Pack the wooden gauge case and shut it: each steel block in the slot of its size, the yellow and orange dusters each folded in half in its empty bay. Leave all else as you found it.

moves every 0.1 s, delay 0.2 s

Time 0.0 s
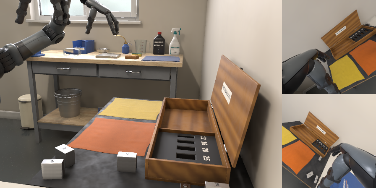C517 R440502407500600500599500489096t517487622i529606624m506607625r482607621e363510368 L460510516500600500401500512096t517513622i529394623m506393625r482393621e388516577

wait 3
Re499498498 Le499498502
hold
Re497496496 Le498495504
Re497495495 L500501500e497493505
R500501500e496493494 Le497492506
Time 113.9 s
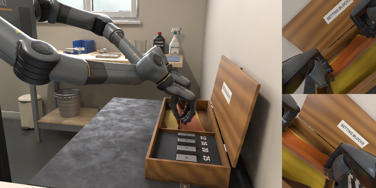C517 R541581447510600499599490489000t515527622i523540621m506541621r487547621e437527399 L546580492510599498404510525000t517474623i523459621m506458622r487453621e454505557

R519481497499500489500 L522479497497500489500
R519481496499500489500 L521479496497500490500
R517482496499500490500 L520481496498500491500
R515486497500500492500 L518485497498500492500
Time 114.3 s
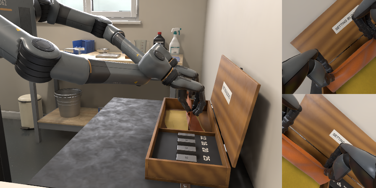C517 R548574446524597497596476489000t515527622i523540621m506541621r487547621e438525399 L555572490524597494406525525000t517474623i523459621m506458622r487453621e454507555

R515490497500500494500 L516489497498500494500
R514493498 L514492498499500496500
R509498498499500498500 L508497499
R503502499 L502502500
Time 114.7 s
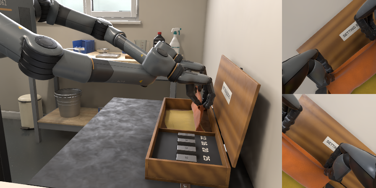C517 R557567444538593496592462489000t515527622i523540621m506541621r487547621e440524402 L565564489537593491410538523000t517474623i523459621m506458622r487453621e454510552

R497505500 L496506500e499501501
R493508501501500501500 L492508501500500501500
R490511501501500504500 L489511503501500503500
R488513502501500506500e499501494 L486514503501500506500
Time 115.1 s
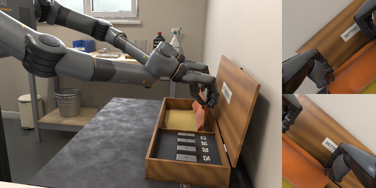C517 R559567444539592496591461490000t515527622i523540621m506541621r487547621e440523403 L567564488538592491411539523000t517474623i523459621m506458622r487453621e455510550

R487514502501500508500e499501495 L484515503502500508500
R485515502501500509500e498502497 L483516503502500508500
R485515503501500509500 L482516503502500508500
R485514503500500509500 L482516504503500509500
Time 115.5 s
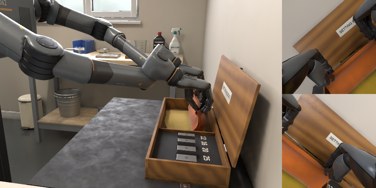C517 R554573445532595497594468489000t515527622i523540621m506541621r487547621e439524402 L561570489531595492408532524000t517474623i523459621m506458622r487453621e454509553

R485514503500500509500 L482515504503500510500
R485514502501500510500 L482515503502500510500
R485514502501500510500 L482515503502500510500
R485513502501500510500 L482513504503500510500
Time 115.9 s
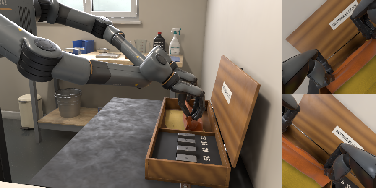C517 R547579446519598498598481489000t515527622i523540621m506541621r487547621e438525401 L553577491518598496405519525000t517474623i523459621m506458622r487453621e454507554

R486512502501500510500 L483512504503500509500
R488511502501500509500 L485511503502500508500
R493506501 L491507502501500505500
R498502500
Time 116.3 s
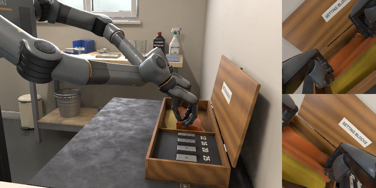C517 R540585447504600500599496488000t515527622i523540621m506541621r487547621e438526402 L544583492505600499403505525000t517474623i523459621m506458622r487453621e454505555

hold
hold
hold
hold
hold
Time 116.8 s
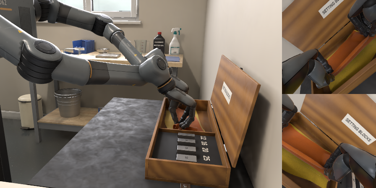C517 R538587448500600500599500488000t515527622i523540621m506541621r487547621e438527402 L542585493500600500403500525000t517474623i523459621m506458622r487453621e454504555

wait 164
Ri500494497m500499500r500501501 Lt502479494i499507496m500502499r500499500
Rt503509498i501506502m500510503r499509502 Lt501488497i501493502m500491502r499492501
Rt502494501i502528505m500527505r498525502 Lt500505501i502473506m500472504r498473503
Rt502484502i503536504m500535503r497530501 Lt500516501i503465503m500463502r497470501
Rt500480502i503532502m500526501r498525499 Lt500521502m500470501r498473499
Rt500487501i502516500m500512499r499513498 Lt500513501i501486499m500485499r499487498
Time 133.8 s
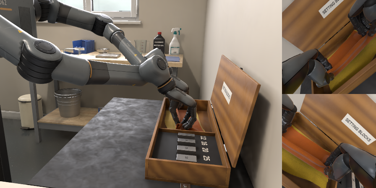C517 R539587447500600500599500488013t517527622i524555625m506558625r486563623e438526402 L542585493500600500403500525014t517472622i524443626m506441625r486436623e454504555

Rt500495500i501509499m500509499r499506498 Lt500505500i501491499m500494499
Lr500499499
Rr500501500 Lm500499500
hold
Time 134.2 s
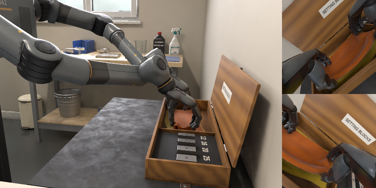C517 R538587447500600500599500488052t517511624i527580625m506580625r484582621e438526402 L542585493500600500403500525053t517489624i527420625m506418624r484418622e454504555

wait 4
R499499500 L499499500
R498497500 L498497500e502493501
R497494500 L497494501e501492503
R496493501 L497492501e500494504
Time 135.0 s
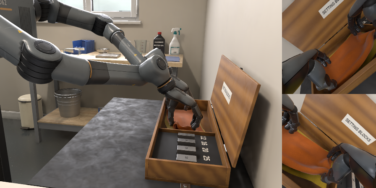C517 R538586447500600500599500488055t517510624i527582625m506583625r484582621e438527402 L542585493500600500403500525055t517489624i527418625m506417625r484418621e454504555

R496491501 L497491501e498497505
R497487500 L498485500500500499500e498493506
R498481500500500498500 L498477500500500498500
R496475500500500497500 L500471499499500497500
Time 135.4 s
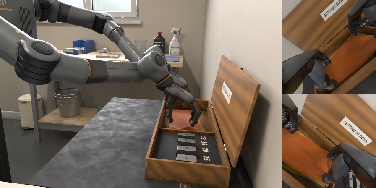C517 R537583448500600500599500488055t517511624i527582625m506583625r484582621e438527400 L541581493500600500403500525055t517489624i527418625m506417625r484418621e454502557

R492472497500500496500e498496482 L500469497499500496500
R481475493499500496500 L502466493498499492500
R468481488499501495500 L505464488497499487500
R457485483499502494500 L508462483497499484500
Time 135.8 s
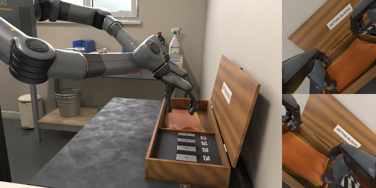C517 R534572447505600500599495488055t517511624i527582625m506583625r484582621e437525394 L541569492506600499403507525055t517489624i527418625m506417625r484418621e453497561

R451488480499502494500 L511461481496499482500
R448489479499502494500e465507462 L514462479496499481500e502506496
R449490480499502495500e465503465 L519465480496498481500e504508491
R450490481499502495500e464502468 L524468481496498481500e506512487
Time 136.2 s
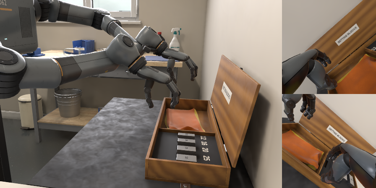C517 R516565439515599498598485486055t517511624i527582625m506583625r484582621e426529379 L546552485531595494408531522055t517489624i527418625m506417625r484418621e451497563

R452491481499502495500e464500472 L526471481496498481500e506516483
R461493485499502496500 L527474482496499481500e507516480
R473495490499501498500 L528477483496499482500
R487498495 L529484486497499486500
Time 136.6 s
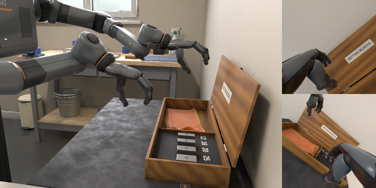C517 R495561431523597497596476483055t517511624i527582625m506583625r484582621e410530365 L557538477556583490419556517055t517489624i527418625m506417625r484418621e454502558

R497500498500500500500 L530492489498499491500
R500501500 L532499491
L531505493
L523511495
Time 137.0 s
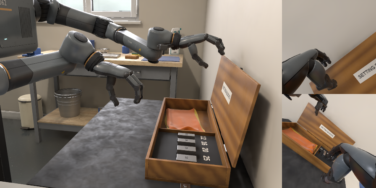C517 R490560429525597496595475482055t517511624i527582625m506583625r484582621e404530361 L570531471569571488430570513055t517489624i527418625m506417625r484418621e457507547

L514517497e502506479
L506520499e499506488
L500518501
L498512501
